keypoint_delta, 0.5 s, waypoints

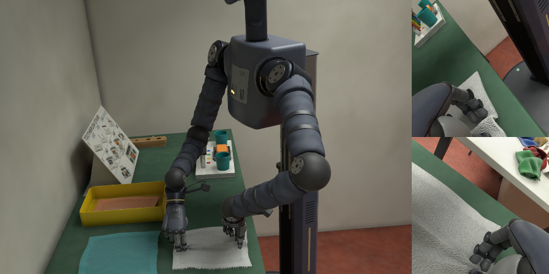R -143 889 1225, 0 100 2, -4 2 -100, 2, tips 17 41 122, 23 59 124, 6 57 124, -9 41 57, -21 40 52. L 48 889 1217, 0 100 -2, -4 -2 -100, 20, tips 15 -41 125, 24 -76 126, 6 -77 125, -10 -40 66, -21 -40 59. Base. Camera 906, -3 38 92, 100 7 0

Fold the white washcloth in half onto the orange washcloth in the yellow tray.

R499503500499500497499500506t500515494i499491497m500492497r499503498l500501499 L500504498501499519499499478t502483493i499509499m500508498r500500497l500500498 B500500500
